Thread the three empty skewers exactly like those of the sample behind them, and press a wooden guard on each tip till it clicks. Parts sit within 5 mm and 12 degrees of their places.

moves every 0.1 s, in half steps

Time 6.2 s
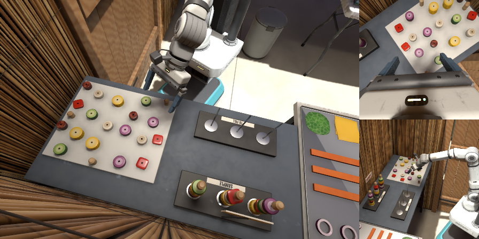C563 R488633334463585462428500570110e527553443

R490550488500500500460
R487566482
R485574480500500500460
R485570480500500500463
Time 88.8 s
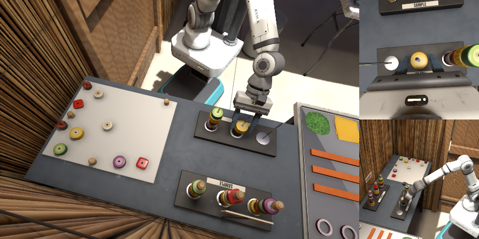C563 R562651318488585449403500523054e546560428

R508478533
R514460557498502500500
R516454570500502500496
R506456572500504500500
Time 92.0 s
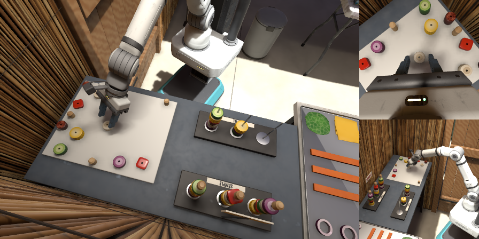C563 R442653323462585463431500573050e505567421

hold
hold
R495510495
R490522491500500500497
R488534490
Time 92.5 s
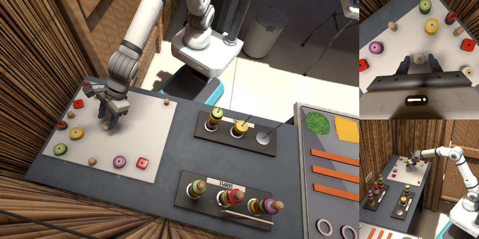C563 R441655322461585463431500573050e504569419

R490536491
R495530495500500500497
R498522498
R500512500500500500497
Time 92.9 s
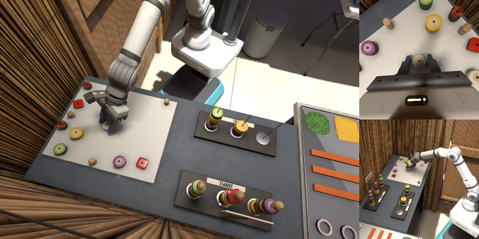C563 R440662321462585464431500573041e503571417

hold
R500500500500500500497
hold
R500498500500500500497
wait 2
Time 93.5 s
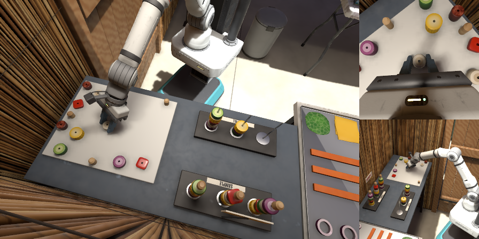C563 R440662321462585464431500573036e502572416

R500498500500500500497
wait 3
R500482500
R502460502
R514436502
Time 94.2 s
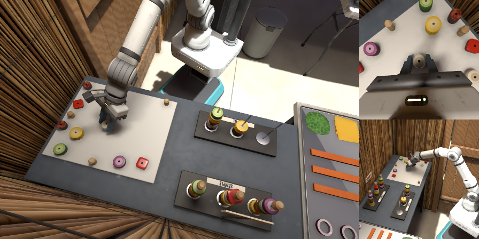C563 R440660321462585464431500573035e503570417

R533428501500498500500
R564432497500492500500
R591446497500486500500
R609456496500482500500
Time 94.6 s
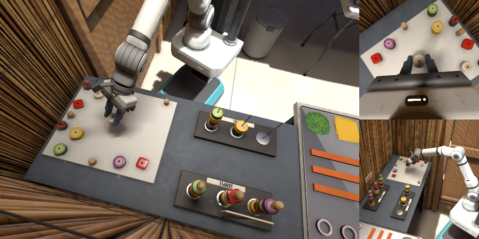C563 R449647321463585462429500570035e510565423

R611460496500484500500
R613460495502484500500
R613460497502484500500
R613460495500484498500
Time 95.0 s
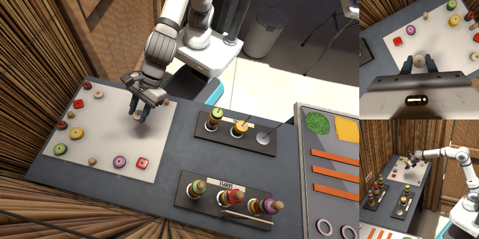C563 R474637320468585458420499560035e520559430

R611460497500486498500
R611460496500484500500
R613460497500484500500
R615462497500484498500
